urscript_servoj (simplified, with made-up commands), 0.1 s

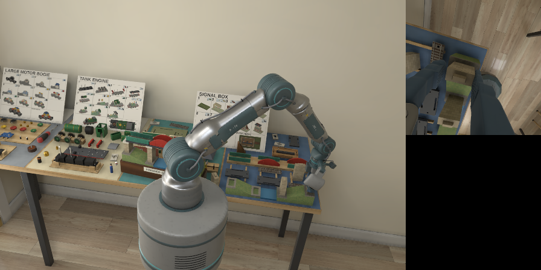R joints 83 51 89 0 40 -151, 104 -611 87, 0 0 -100, -92 38 0, 56. Torso joints 248. Base. Camera -990 198 1102, 83 -22 -52, -23 -97 5
servoj([1.4521, 0.8843, 1.5552, 0.0038, 0.6985, -2.6339])
rq_move(97)
set_torso([0.248])
set_base([0.000, 0.000, 0.0000])

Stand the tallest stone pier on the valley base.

servoj([1.4532, 0.8407, 1.5572, 0.0030, 0.7407, -2.6256])
